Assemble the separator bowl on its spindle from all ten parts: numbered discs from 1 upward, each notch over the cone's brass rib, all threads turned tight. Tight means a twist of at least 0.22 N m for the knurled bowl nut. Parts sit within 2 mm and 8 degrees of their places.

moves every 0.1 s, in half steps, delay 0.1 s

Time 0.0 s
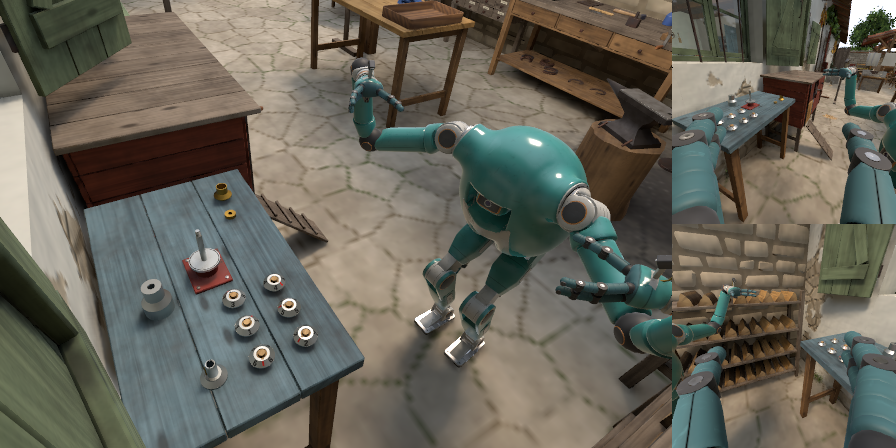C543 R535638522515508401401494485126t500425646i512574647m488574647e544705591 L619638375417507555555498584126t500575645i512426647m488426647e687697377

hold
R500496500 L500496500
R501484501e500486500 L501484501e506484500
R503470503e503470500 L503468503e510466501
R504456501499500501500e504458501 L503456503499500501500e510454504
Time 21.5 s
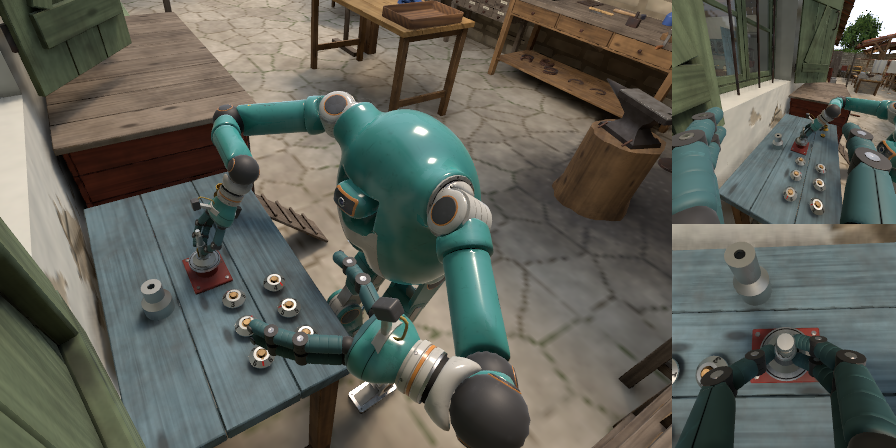C543 R424692427452584473448498585017t500483645i512517647m488517646e429650514 L495603325422507562562498578126t500575645i512426647m488426647e569657325

Rt500496500i500504500m500505500
Rt500494500i500506500m500506500
hold
hold
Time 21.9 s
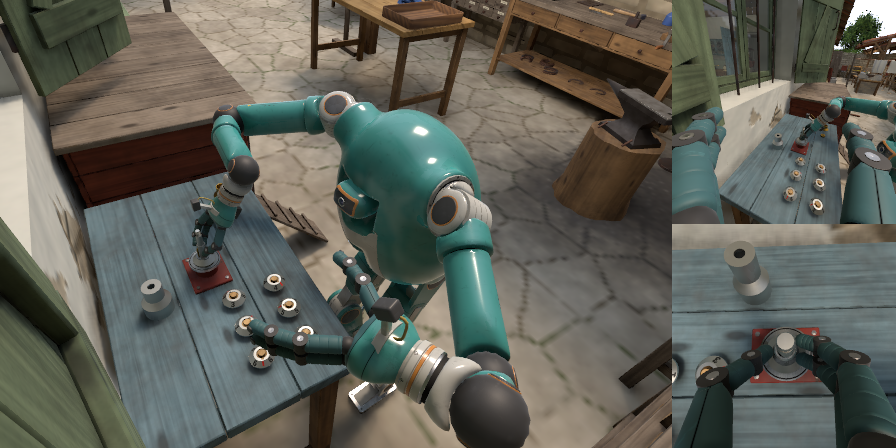C543 R424692427452584473448498585026t500478645i512521647m488522646e429651514 L495603325422507562562498578126t500575645i512426647m488426647e569657325

R500494500t500496500i500504500m500503500
R500486500t500488500i500511500m500511500
R500472500t500485500i500514500m500514500
R500458500500502500500t500489500
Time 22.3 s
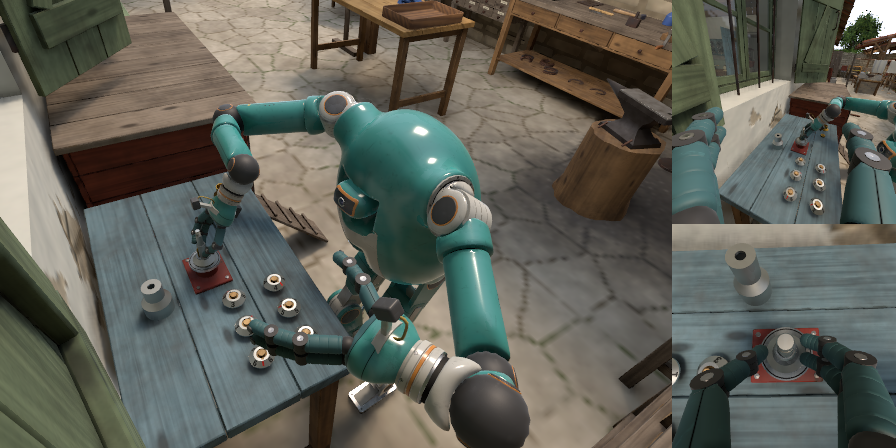C543 R424690427452584473448498585039t500471646i512528647m488527647e429650513 L495603325422507562562498578126t500575645i512426647m488426647e569657325

R500444500496510496500
R501434499489522492500
R507434493480540483500
R514440483473556476500e497470463
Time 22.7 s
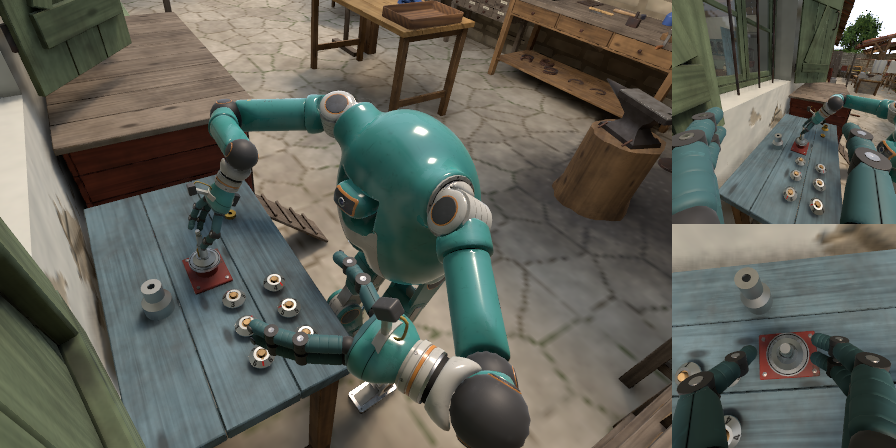C543 R424677427453584473458505591060t500461646i512538647m488538646e428644510 L495603325422507562562498578126t500575645i512426647m488426647e569657325

R522454469471568469500e495448453
R531474457473572465500e499444443
R540504444477574461500e503470428
R547526434481576459500e508484418
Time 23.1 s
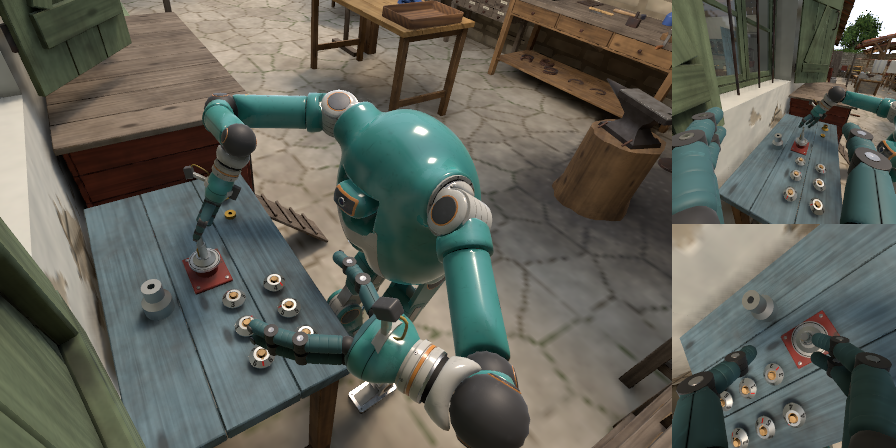C543 R429669421458588477503527596060t500461646i512538647m488538646e427636502 L495603325422507562562498578126t500575645i512426647m488426647e569657325

R552550427487578459500e513510409
R553562426488580461500
R553574426491582463500
R552578427495582465500
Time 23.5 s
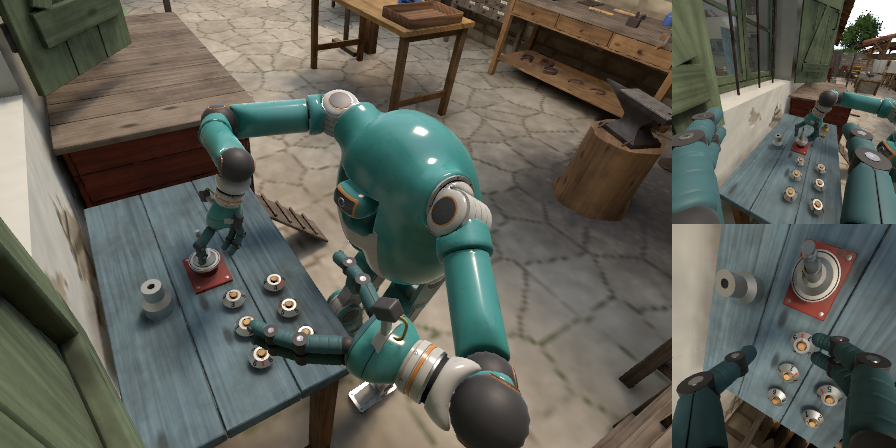C543 R441681404477597488569525568060t500461646i512538647m488538646e432641478 L495603324422507562562498578126t500575645i512426647m488426647e569657325

R550576432500582469500
R546572436503582472500
R540560444503580477500
R532548456503576483500
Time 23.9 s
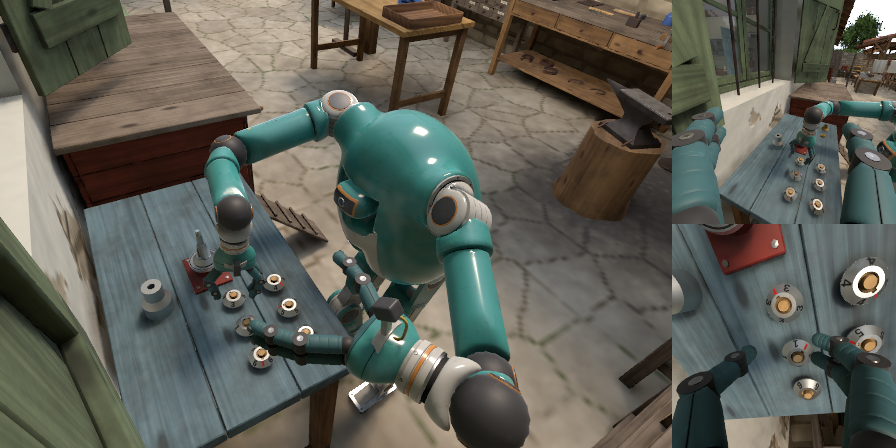C543 R451695391492600496597509523060t500461646i512538647m488538646e439649465 L495603325422507562562498578126t500575645i512426647m488426647e569657325

R519532472501558490500
R511520483501536493500
R506510491500518497500
hold
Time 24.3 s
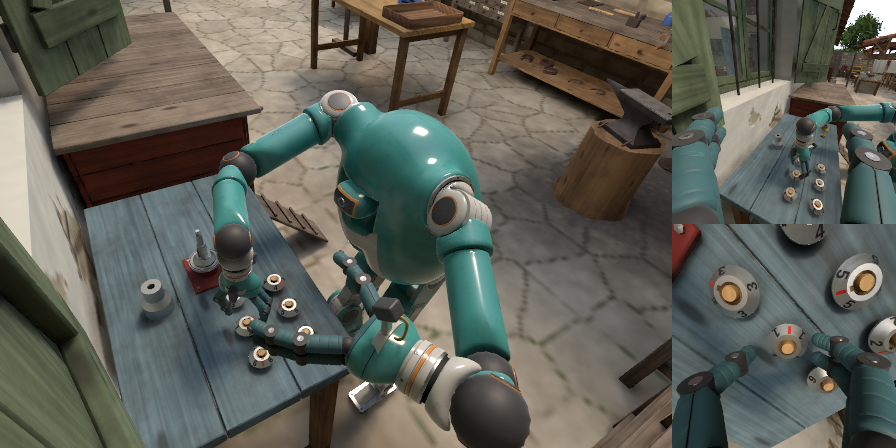C543 R456703385500600500598500480060t500461646i512538647m488538646e445654458 L495603325422507562562498578126t500575645i512426647m488426647e569657325

hold
hold
hold
R500506497
R500514494
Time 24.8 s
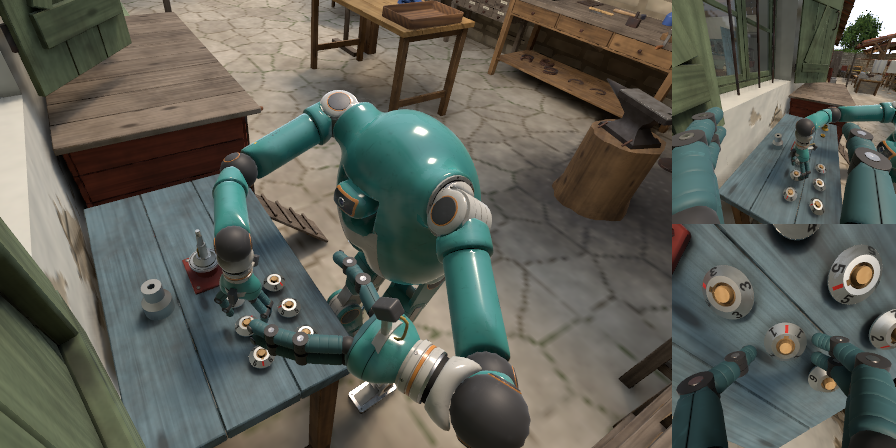C543 R456703384500600500597500477060t500461646i512538647m488538646e446654457 L495603325422507562562498578126t500575645i512426647m488426647e569657325

R501524496
R500530497
R500528497
R500518500
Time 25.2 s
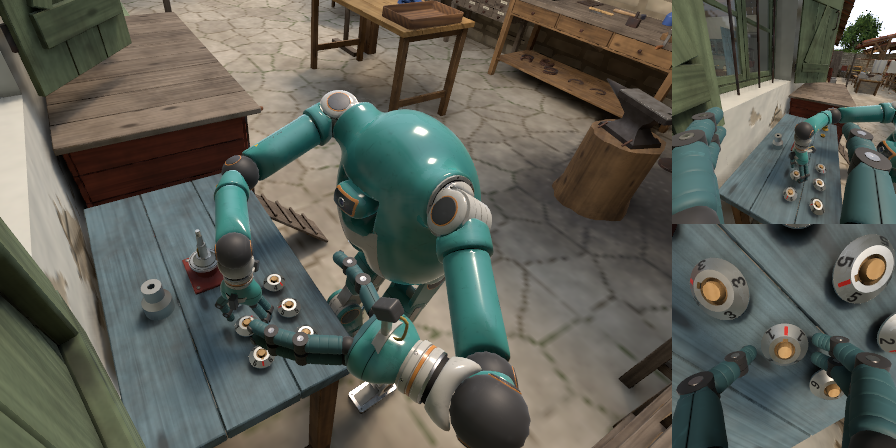C543 R456709383500600500597500477060t500461646i512538647m488538646e447657457 L495603325422507562562498578126t500575645i512426647m488426647e569657325

R500508500
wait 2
Rt500504500i500496500m500496500
Rt500505500i500495500m500495500
Rt500505500i500495500m500495500
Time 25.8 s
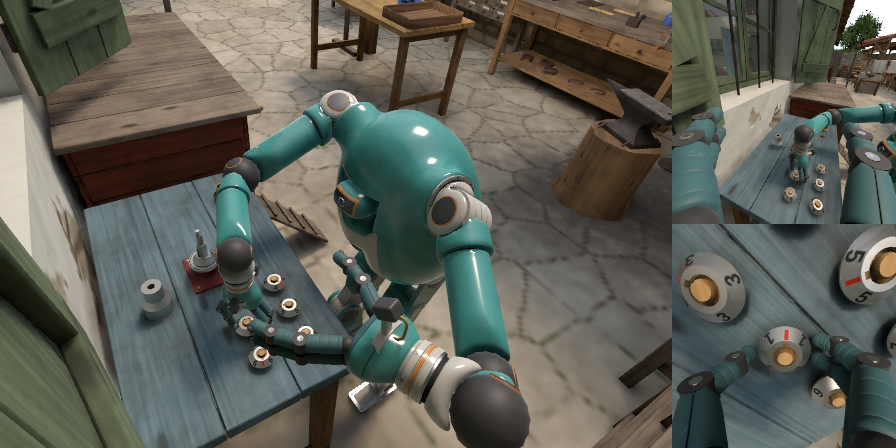C543 R456710383500600500597500477059t500461646i512538647m488537646e447657457 L495603325422507562562498578126t500575645i512426647m488426647e569657325

Rt500505500i500495500m500495500
Rt500502500i500499500m500499500
Ri500499500
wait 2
R500494500t500505499i500496499m500497500
R500486500500498500500t500506499
R497472503500486500500t500506499i500495499m500495499
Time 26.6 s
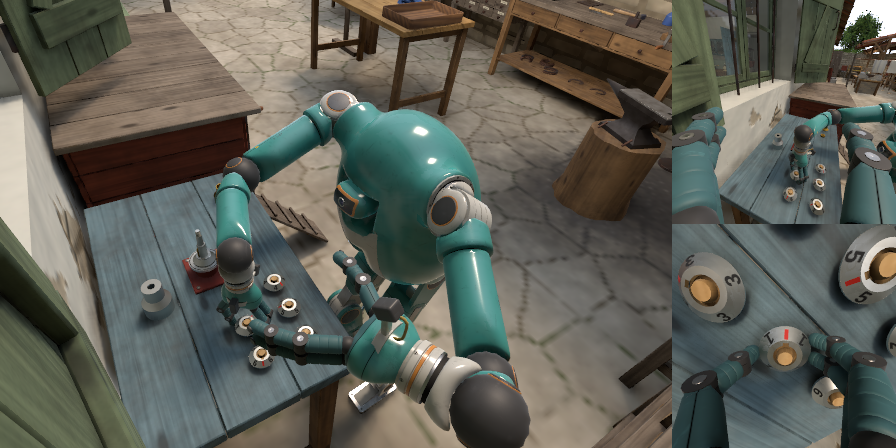C543 R456710383500600500597500477052t500465646i512534647m488534647e447657457 L495603325422507562562498578126t500575645i512426647m488426647e569657325

R496458507500472500500t500506499
R490442516500446500500
R483432528501422501500
R474422544501408501500e464444537
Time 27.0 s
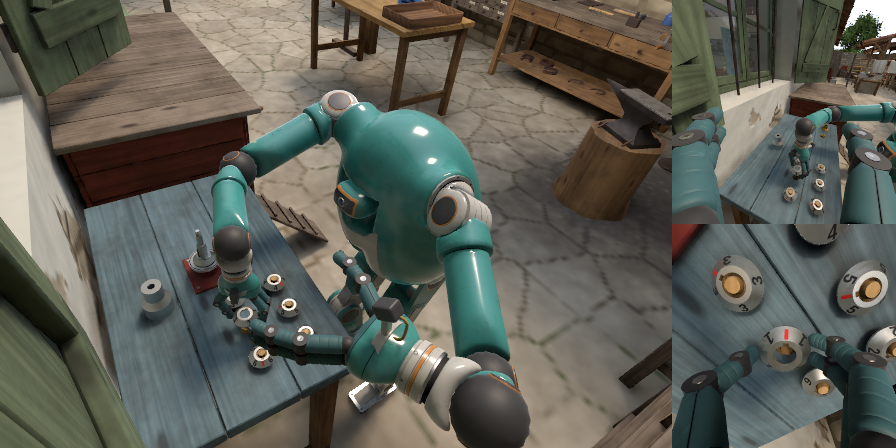C543 R455701385500600500600500499051t500465646i512534646m488533646e444652458 L495603325422506562562498578126t500575645i512426647m488426647e569657325

R468420558500402500500e458436554
R460422570500398500500e455426568
R456428577500398500500e461434574
R456442580500398500500e468444578
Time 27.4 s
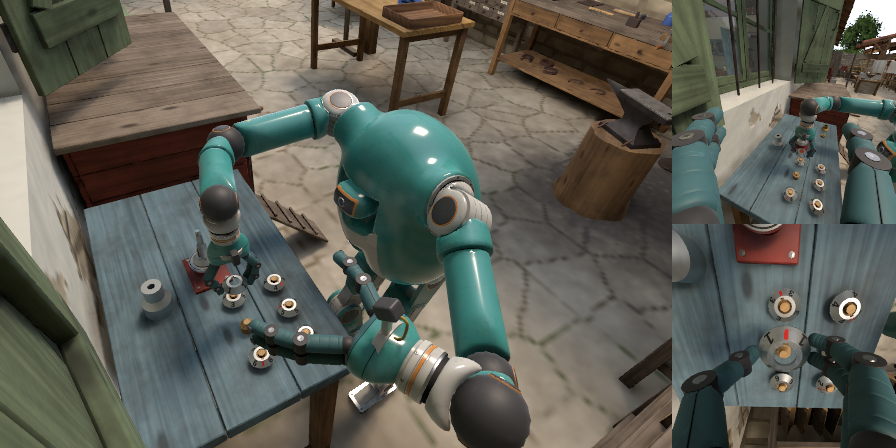C543 R449684397500600500576500565051t500465646i512534646m488533646e436638469 L495603325422506562562498578126t500575645i512426647m488426647e569657325

R454452578500398500500e475452579
R454470578501400501500e480472578
R454484578501398501500
R456492577501398501500
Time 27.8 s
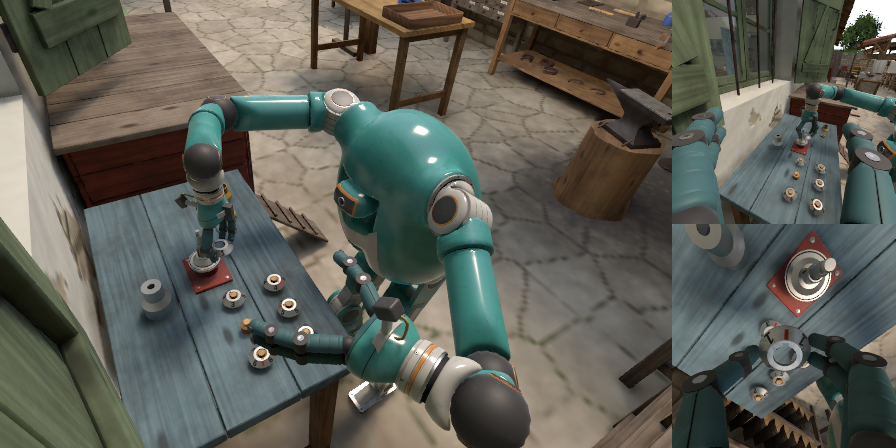C543 R438674416500600501503499600051t500465646i512534646m488533646e429629491 L495603325422507562562498578126t500575645i512426647m488426647e569657325

R458496571501400501500
R465500558500402500500
R472500546500408500500
R482500530501432501500
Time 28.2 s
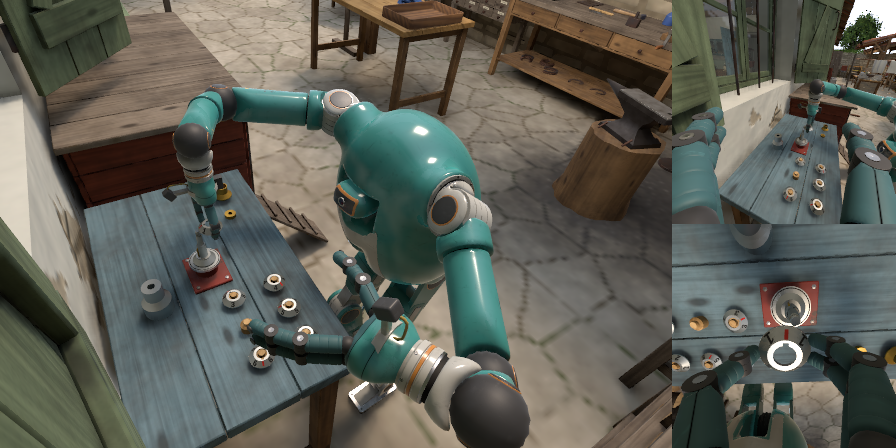C543 R430673429500600501442500581051t500465646i512534646m488533646e428630501 L495603325422506562562498578126t500575645i512426647m488426647e569657325

R489500520501456501500
hold
R497500503500494500500
hold
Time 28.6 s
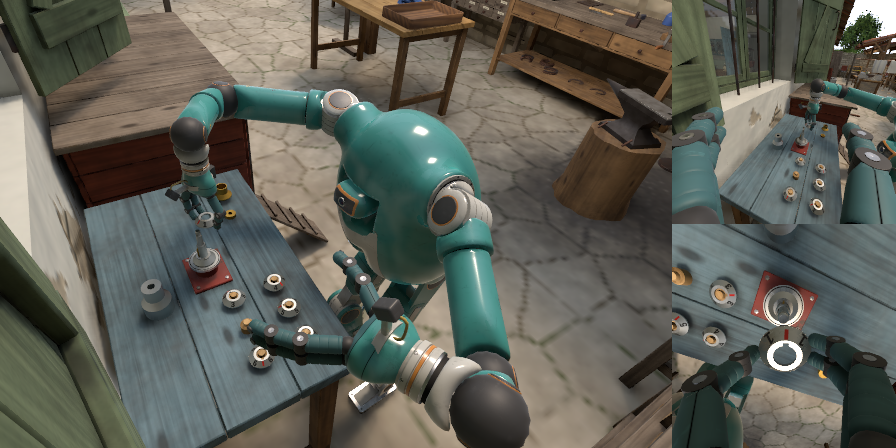C543 R427673434500600501417499556051t500465646i512534646m488533646e428630506 L495603325422507562562498578126t500575645i512426647m488426647e569657325

R500500500
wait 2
R493490487
R483484475e501480476
R480502469500498500500e503478475
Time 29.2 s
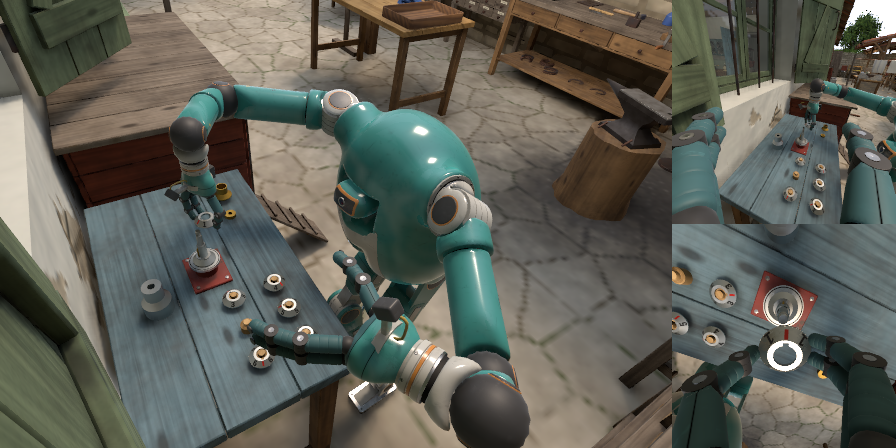C543 R427672433500600501417499556051t500465646i512534646m488533646e428630505 L495603325422507562562498578126t500575645i512426647m488426647e569657325

R481530470e501498479
R487558482
R494576494499500499500
R499562499
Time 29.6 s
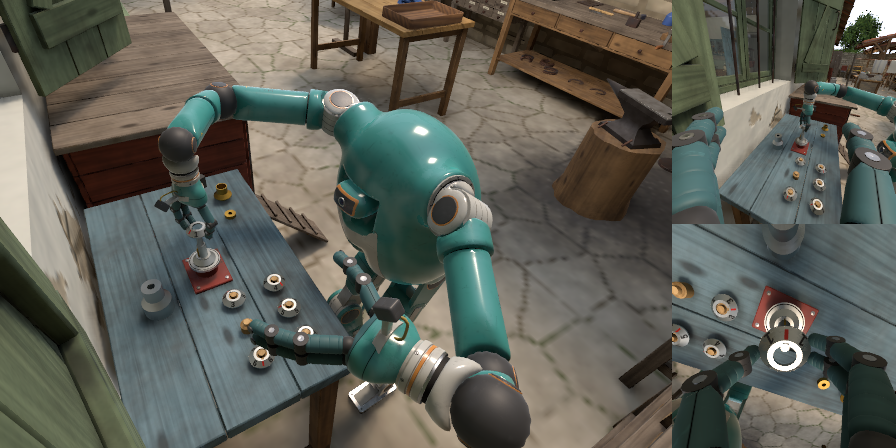C543 R423678427500600501416499555051t500465646i512534646m488533646e428629500 L495603324422507562562498578126t500575645i512426647m488426647e569657325

R500540500
R500518500
hold
R500500500
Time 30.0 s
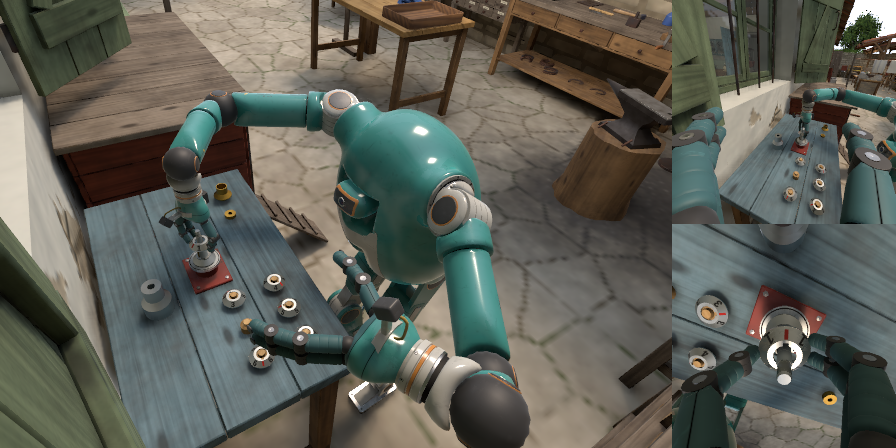C543 R423687427501600501416500555051t500465646i512534646m488533646e427634501 L495603325422507562562498578126t500575645i512426647m488426647e569657325

hold
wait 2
R500506500
R499514499
R500524497
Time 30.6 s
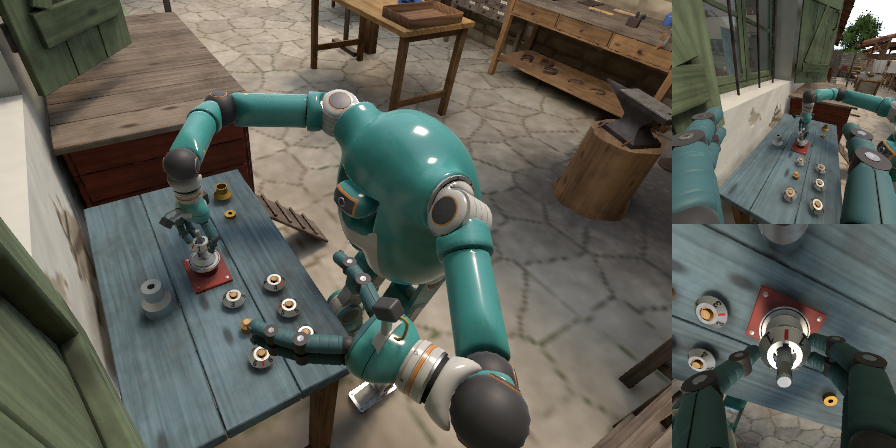C543 R423688427500600501416500555051t500465646i512534646m488533646e427634501 L495603325422507562562498578126t500575645i512426647m488426647e569657325

R501532499
R500538500
R500536500
R500528500
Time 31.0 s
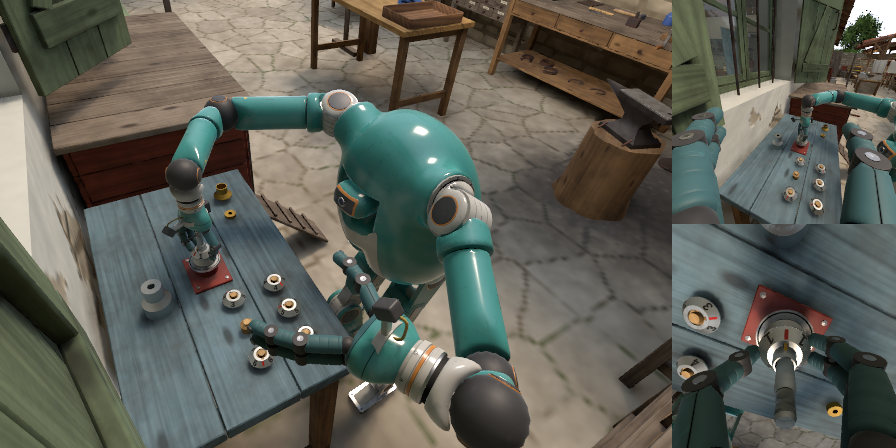C543 R423695427500600501416500555051t500465646i512534646m488533646e428638501 L495603325422507562562498578126t500575645i512426647m488426647e569657325

R501520501t500505499i500496500m500497500
R500512500t500502500i500499500m500499500
R500506500t500499500i500501500m500501500
Rt500498500i500502500m500502500
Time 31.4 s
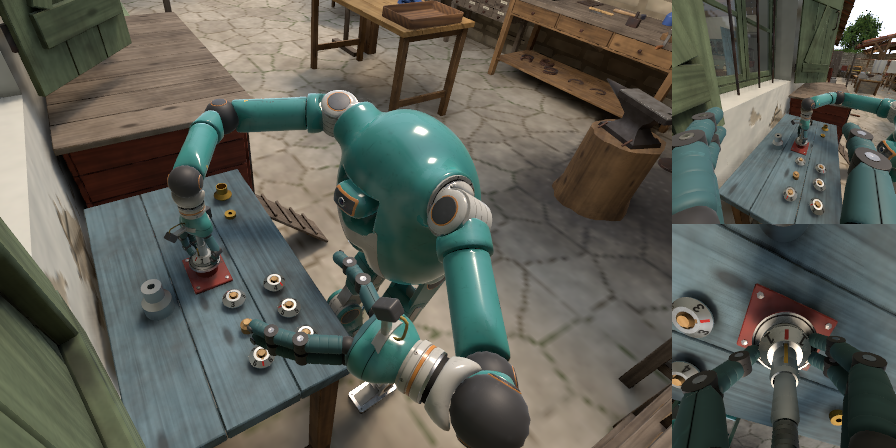C543 R423699427500600501416500555052t500465646i512535647m488534647e428640501 L495603325422507562562498578126t500575645i512426647m488426647e569657325

Rt500496500i500503500m500503500
Ri500503500m500503500
Ri500502500
R500498500m500502500
R500490500i500501500
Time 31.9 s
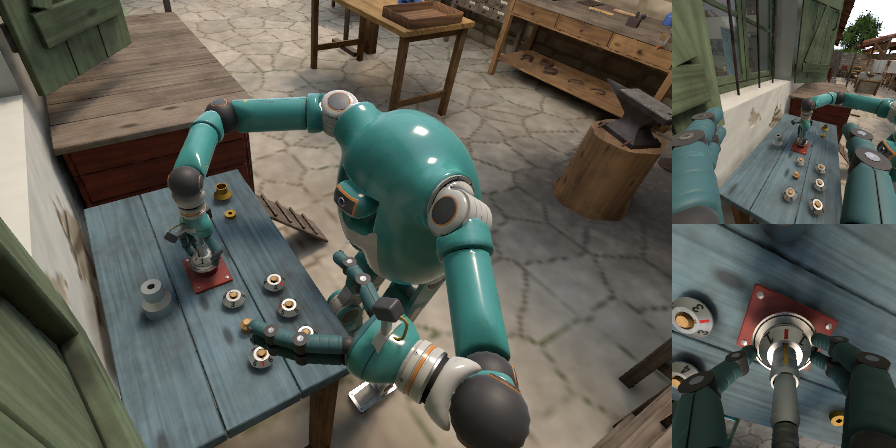C543 R423699427500600501416500555059t500461646i512538647m488537647e428640501 L495603325422507562562498578126t500575645i512426647m488426647e569657325

R500478500
R500458500
R500440500500502500500
R500420500500510500500
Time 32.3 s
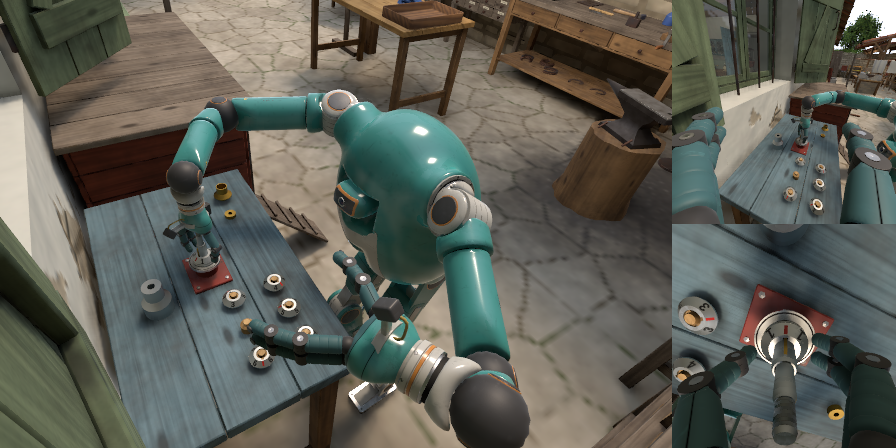C543 R423695427500600501416500555060t500461646i512538647m488538646e428638501 L495603325422507562562498578126t500575645i512426647m488426647e569657325

R503408497500520500500
R513410490501530499500
R527420481501538499500
R546442467500542500500
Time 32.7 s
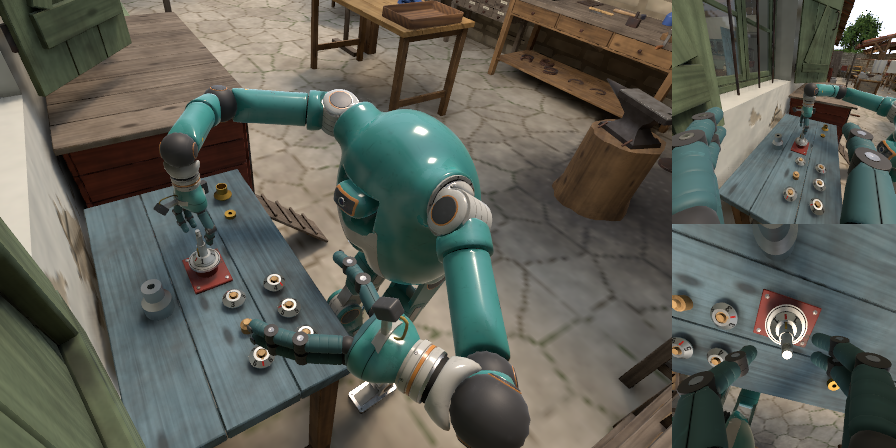C543 R424676426500600500425500566060t500461646i512538647m488538646e428629499 L495603325422507562562498578126t500575645i512426647m488426647e569657325

R565460454500542500500
R580480444501542499500
R590494437501544499500
R593504434500544500500
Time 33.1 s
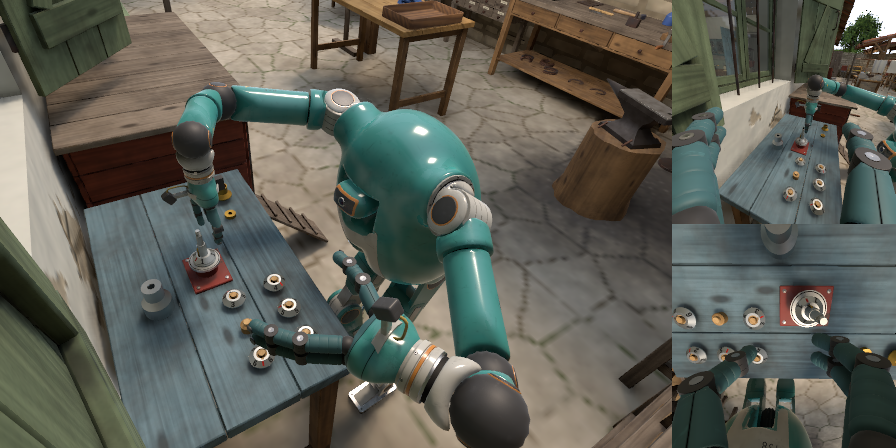C543 R437667417500600501448500586060t500461646i512538647m488538646e430624489 L495603325422507562562498578126t500575645i512426647m488426647e569657325

R593508434500544500500
R591524435500544500500
R591542435499544499500
R591564435499544499500
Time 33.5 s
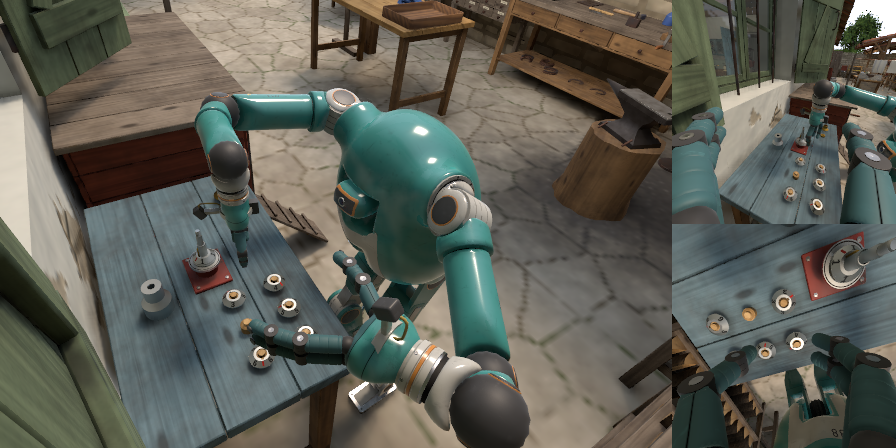C543 R459670401500600501482499598060t500461646i512538647m488538646e437624468 L495603325422507562562498578126t500575645i512426647m488426647e569657325

R591582435500544500500
R591594435500544500500
R588596438499542499500
R580588444499542499500
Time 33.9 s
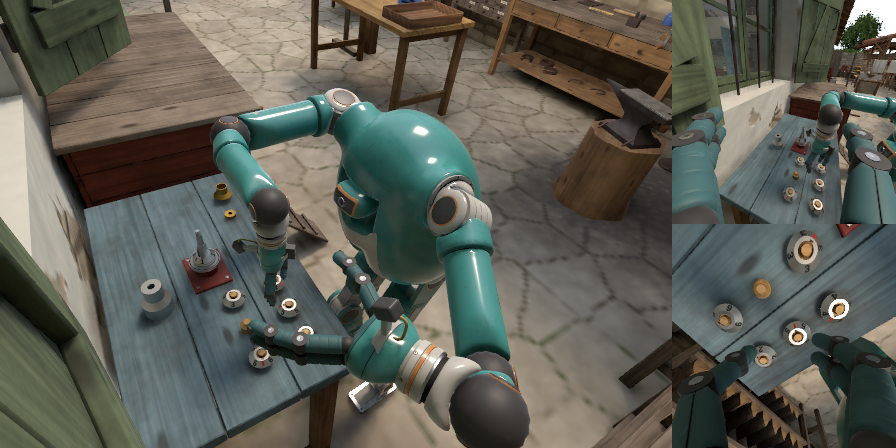C543 R476686389500600501511499599060t500461646i512538647m488538646e445630455 L495603325422507562562498578126t500575645i512426647m488426647e569657325

R565570454499538499500
R545548468500528500500
R527530481500516500500
R513514493499508499500
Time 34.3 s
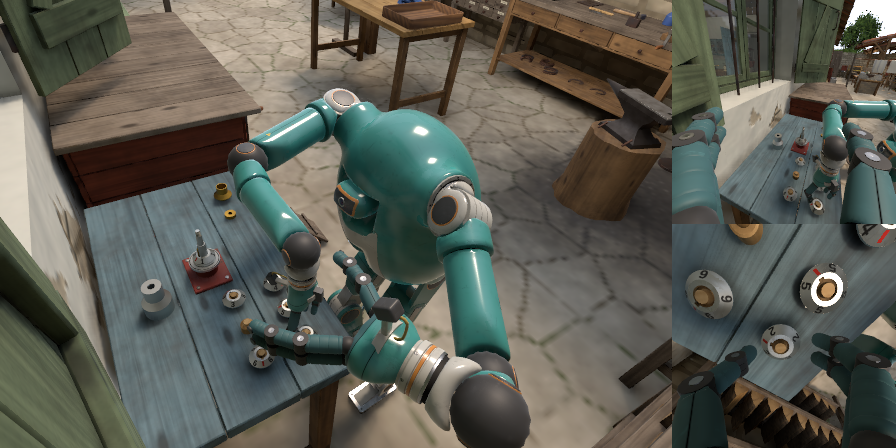C543 R491702378500600501538499592060t500461646i512538647m488538646e457640443 L495603325422507562562498578126t500575645i512426647m488426647e569657325

hold
hold
hold
hold
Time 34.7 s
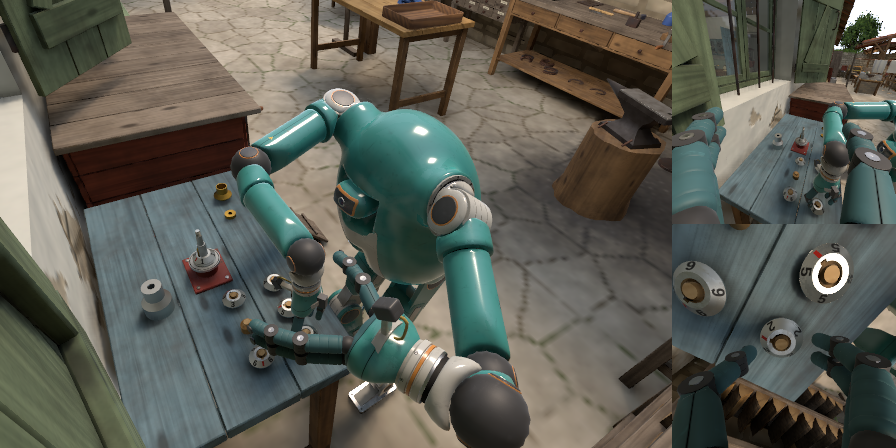C543 R492703378500600500540499592060t500461646i512538647m488538646e457640443 L495603325422507562562498578126t500575645i512426647m488426647e569657325

R497506497
R494514497
R496524499500500503500
R497530497
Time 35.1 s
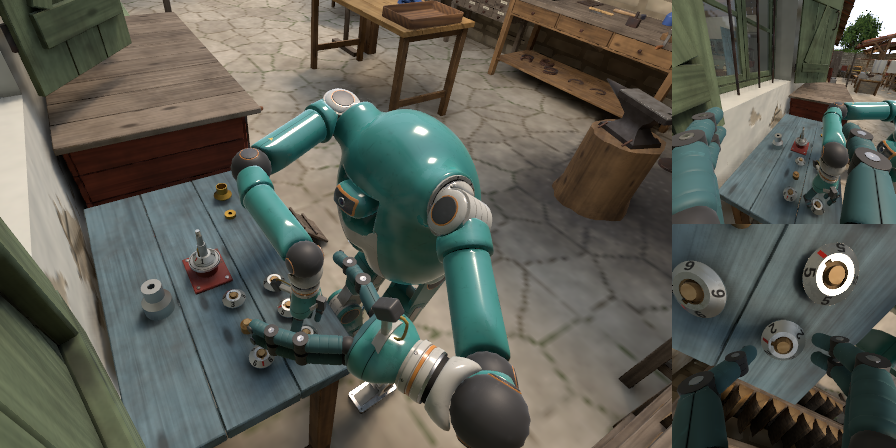C543 R491705377500600500540500592060t500461646i512538647m488538646e457641443 L495603325422507562562498578126t500575645i512426647m488426647e569657325

R499528499500500500500
R500520500
hold
R500502500
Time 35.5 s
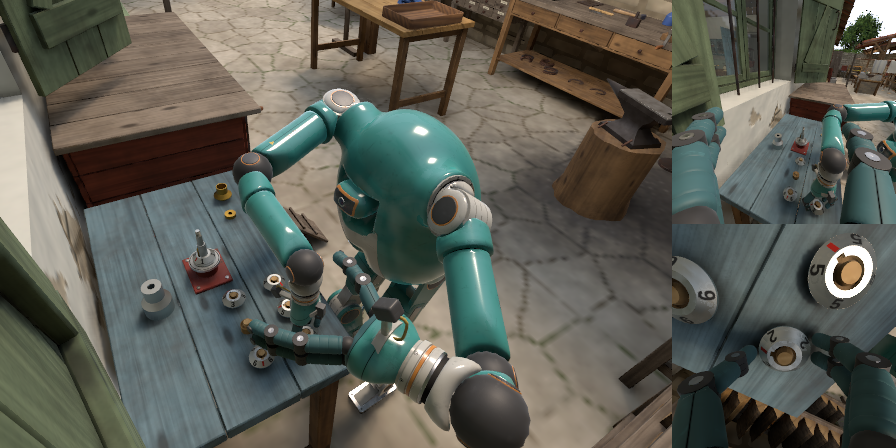C543 R491710377500600500540500592060t500461646i512538647m488538646e457644443 L495603325422507562562498578126t500575645i512426647m488426647e569657325

Rt500504500i500496500m500496500
Rt500505500i500495500m500495500
Rt500505500i500495500m500495500
Rt500505500i500495500m500495500
Rt500502500i500499500m500499500
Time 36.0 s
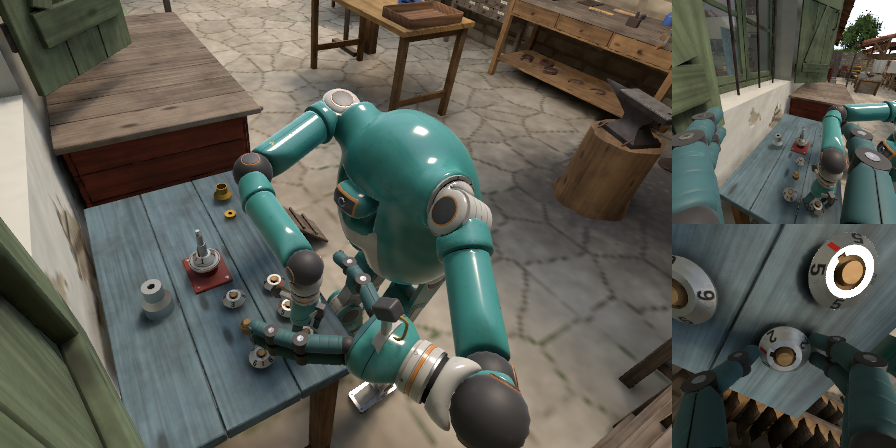C543 R491710377500600500540500592052t500465646i512534647m488534647e457644443 L495603325422507562562498578126t500575645i512426647m488426647e569657325

Rt500502499m500499500
hold
hold
hold
R500490500t500505499i500497499m500496499
